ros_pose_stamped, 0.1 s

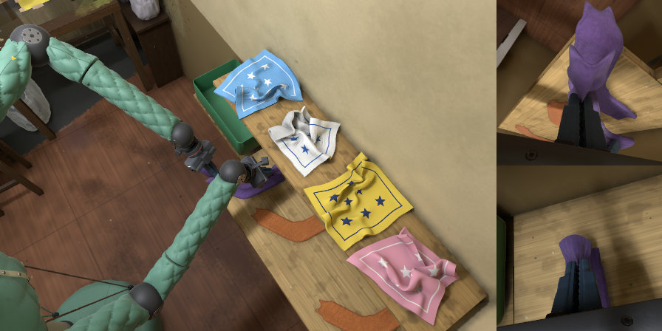R 978 10 872, 69 -4 -72, -4 -100 1, 3. L 810 117 872, 24 -52 -82, 91 42 -1, 3. Base. Camera 624 -423 2079, 23 37 -90, 83 -55 -2
right_pose: {position: {x: 0.9776, y: 0.0098, z: 0.8722}, orientation: {x: 0.928, y: -0.019, z: 0.373, w: 0.011}}
right_gripper: {position: 0.0033}
left_pose: {position: {x: 0.8096, y: 0.1168, z: 0.8725}, orientation: {x: 0.512, y: 0.804, z: -0.165, w: 0.253}}
left_gripper: {position: 0.0031}
base: {forward: 0.0000, left: 0.0000, turn_left: 0.000}

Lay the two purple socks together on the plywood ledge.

right_pose: {position: {x: 0.9754, y: 0.0078, z: 0.8714}, orientation: {x: 0.928, y: -0.020, z: 0.373, w: 0.012}}
right_gripper: {position: 0.0002}
left_pose: {position: {x: 0.8081, y: 0.1142, z: 0.8727}, orientation: {x: 0.513, y: 0.804, z: -0.165, w: 0.253}}
left_gripper: {position: 0.0001}
base: {forward: 0.0000, left: -0.0001, turn_left: 0.000}
